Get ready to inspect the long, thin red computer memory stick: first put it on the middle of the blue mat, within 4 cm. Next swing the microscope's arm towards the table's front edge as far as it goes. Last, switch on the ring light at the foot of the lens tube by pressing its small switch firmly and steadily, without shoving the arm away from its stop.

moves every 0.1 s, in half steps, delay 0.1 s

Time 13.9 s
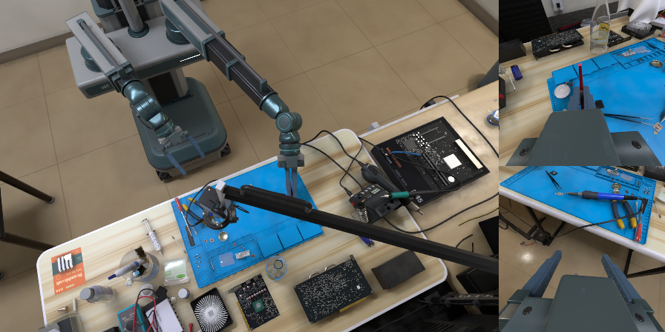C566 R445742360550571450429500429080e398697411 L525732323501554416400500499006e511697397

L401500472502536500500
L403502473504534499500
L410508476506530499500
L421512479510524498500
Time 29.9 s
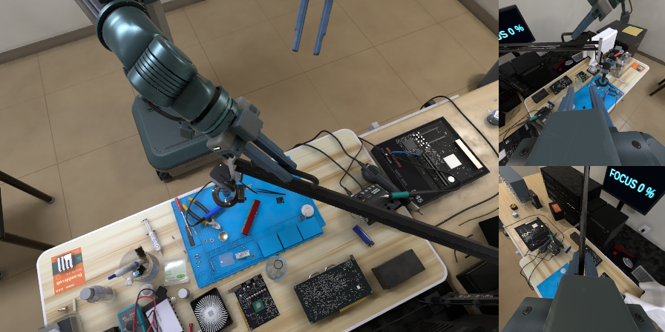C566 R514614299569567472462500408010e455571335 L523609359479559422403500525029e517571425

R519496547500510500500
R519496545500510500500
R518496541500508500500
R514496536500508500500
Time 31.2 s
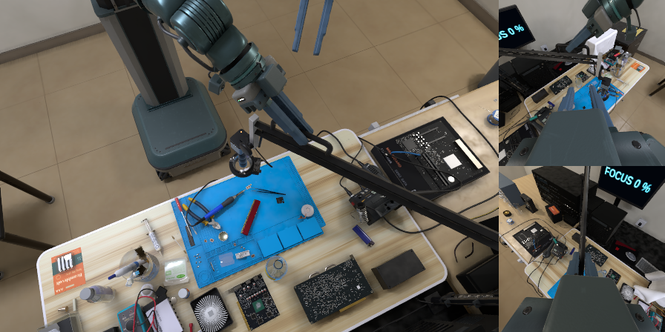C566 R522614314565567463450500413010e464571356 L523609359479559422403500525029e517571425

R503496512
R503496512500502500500
R503496512
R503496512500502500500
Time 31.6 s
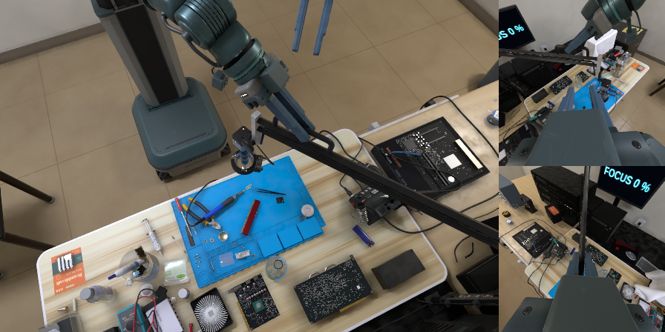C566 R523614316564567462449500414010e465571358 L523609359479559422403500525029e517571425

R503496512
R503496512500502500500
R503496512
R506496515502502500500
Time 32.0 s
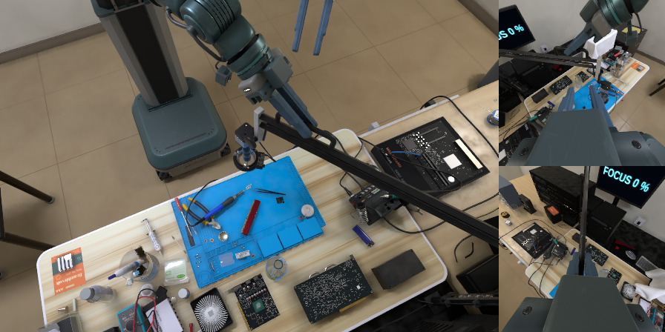C566 R524614318563567461448499415010e466571360 L523609358479559422403500525029e517571425

R506496519
R497496503500500500500
L499496504
hold
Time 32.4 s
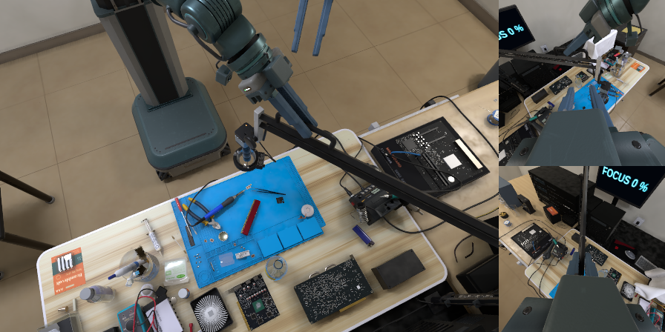C566 R524614318563567460447499415010e466571361 L523609358479559422403500525029e517571425

R499496504
L498496500
hold
R499496504502504500530
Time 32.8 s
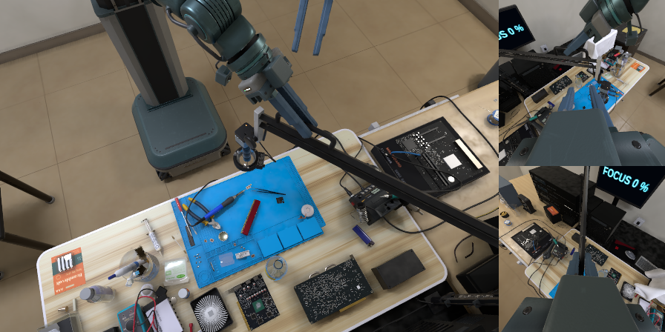C566 R524614318563567460448499415010e466571361 L523609358480559422403500525029e517571425

hold
hold
hold
hold
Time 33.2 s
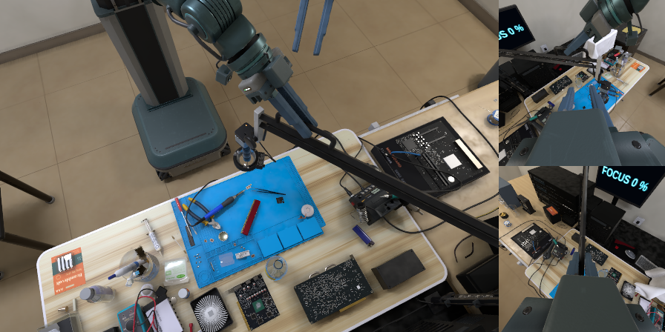C566 R524614318563567460447500415014e466571361 L523609358479559422403500525029e517571425

L496496501
hold
hold
R491494504500500498500
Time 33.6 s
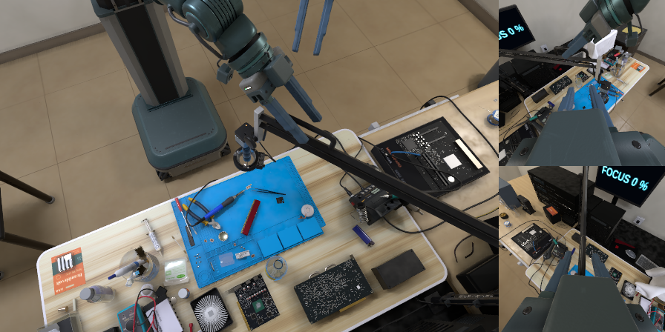C566 R524614318563567460446500416040e466571361 L523609358479559422403500525029e517571425

R482490510
R468486520497500495500
R450480530494500493500
R435478538494502491500
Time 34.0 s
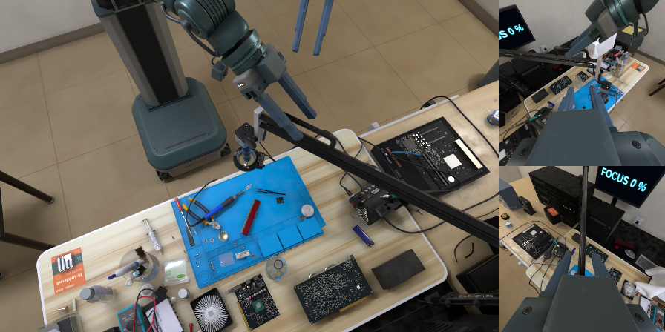C566 R521613320564565459446500416040e462571364 L523609358479559422403500525029e517571425

R426482544496504493500
R421490547499506496500
R415498548500508500500
R411502549500510502500
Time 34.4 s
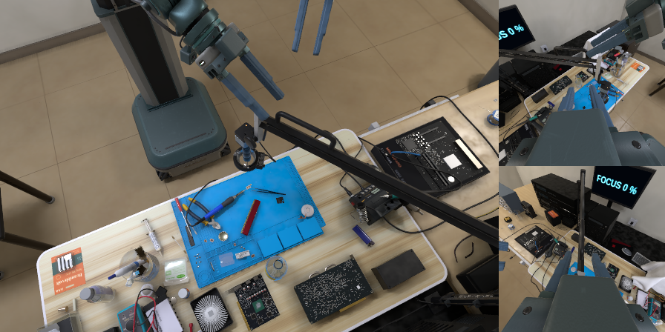C566 R505610329566561456444500417040e446571375 L523609358479559422403500525029e517571425

R410504547503510503500
R410506545503508505500
R410508545503508505500
R408508544505508505500
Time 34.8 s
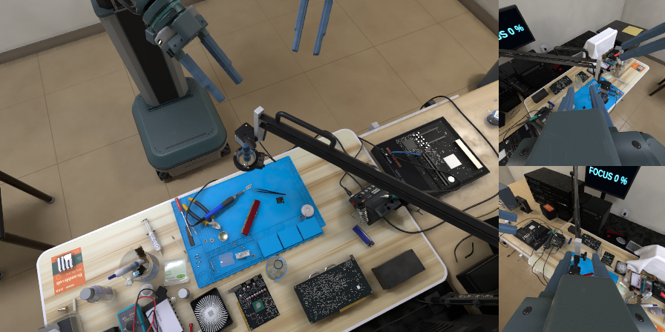C566 R486611339561563452438500421040e430571388 L523609358479559422403500525029e517571425

R408508544505508505500
R408508546505508505500
R410508545503508505500
R411508543503508505500
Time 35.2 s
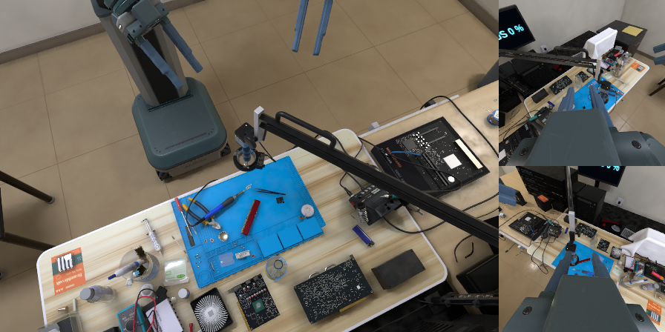C566 R466613349556567451434501425040e414571399 L523609358479559422403500525029e517571425

R413508543505506505500
R427506538503506505500
R447504527503504503500
R469502515502502501500
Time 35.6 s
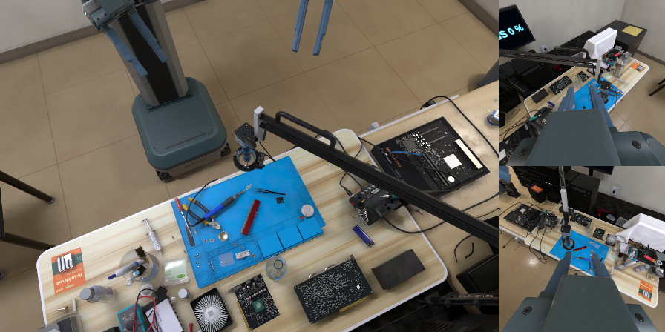C566 R448615358551570450430500429040e400571409 L523609358479559422403500525029e517571425

R487500507
R497498503
hold
hold
R498498500
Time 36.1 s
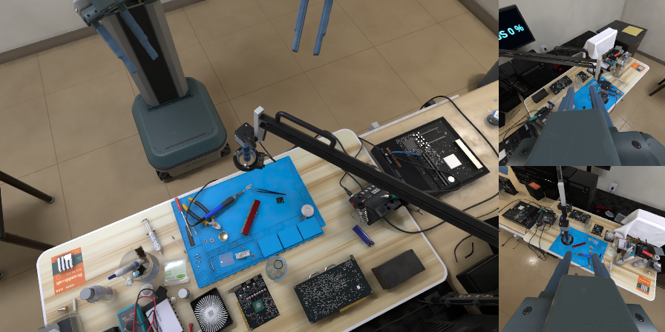C566 R444616359550571450429500429040e397571411 L523609358479559422403500525029e517571425

R499502502 L499502502
R499510502e500512502 L499508502e500512500
R499516502e500520502 L499516502e500520500
R498522500e500526500 L499522502e500526500
R498530500e500532500 L499528502e500532500
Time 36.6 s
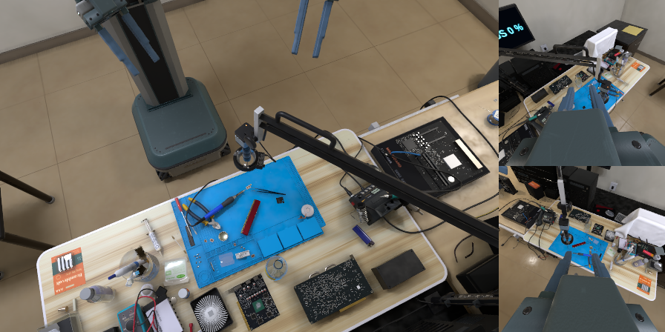C566 R444618359550571450429500429040e397574411 L523611358479559422403500525029e517574425

R499536502e500538502 L496534501e500538500
R497540503e502540501 L496540501e500540498
R497546503e502542500 L499546502e500542498
R498552500e505544497 L499550502e499544496
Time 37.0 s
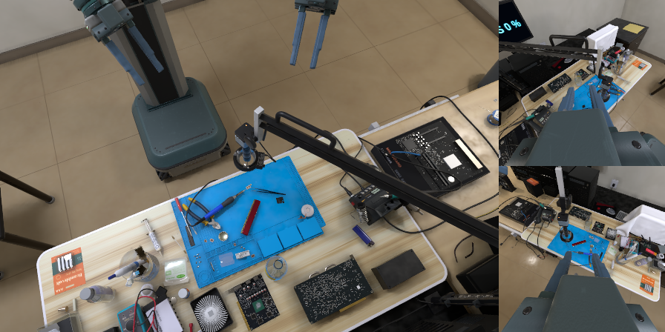C566 R444627359550571450429500429040e397582411 L523619358479559422403500525029e517582425

R498552500e505542497 L498550500e499542496
R499548502e502542500 L498548500e500542498
R497548503e502542500 L497546503e500542498
R497548503e502542500 L497548503e500542500
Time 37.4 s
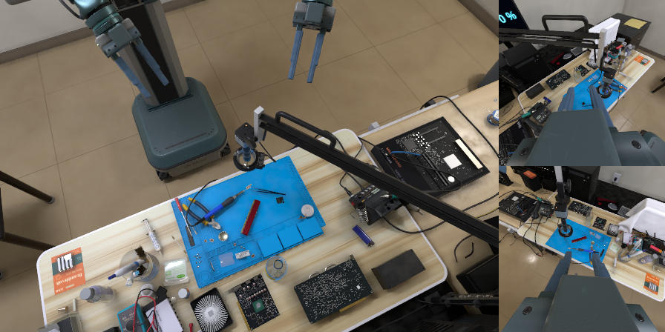C566 R444637359549572451429500429040e397592410 L523630358480560423403500525029e517592424

R499548502e502544500 L499546502e500544500
R498546500e502542500 L499544502e500542500
R498548500e502542500 L499548502e500542498
R499550502e502544500 L499548502e500544498
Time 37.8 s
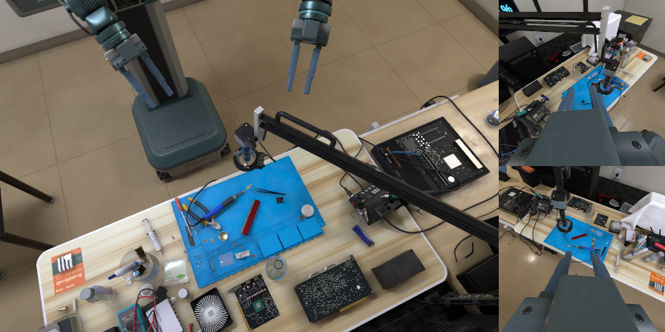C566 R444647359549572451429500429040e397602410 L523640359480560423403500525029e517602425

R499546502e500544502 L498544500e500544500
R499546502e500542502 L498544500e500542500
R496546501e500542500 L499546502e500542500
R498548500e502542500 L499546502e500542500
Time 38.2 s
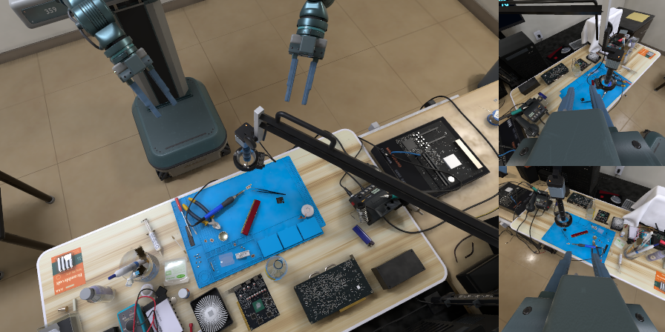C566 R444657359549572451429500429040e398612410 L523650358480560423403500525029e517612425

R499548502e502542500 L499548502e500542498
R499550502e502544500 L499548502e500544498
R499546502e500542500 L496544501e500542500
R498546500e500544500 L496544501e500544500
